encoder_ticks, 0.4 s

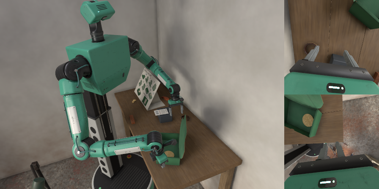R joints 20 20 -31 94 38 -94 -26, 540 -150 178, 1 22 -98, 86 -50 -10, 28. L joints -16 53 -18 110 45 -63 -14, 371 382 116, 15 -14 -98, -66 -75 0, 85. Torso joints 877. Base. Camera 910 -731 1016, -54 68 -50, 81 57 -9
2278,2278,1695,3123,2480,979,1748,28,1865,2649,1840,3305,2558,1333,1890,85,877,0,0,2048

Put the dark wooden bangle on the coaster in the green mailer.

2277,2279,1695,3123,2480,979,1748,28,1941,2732,1814,3147,2776,1384,1485,85,877,0,0,2048
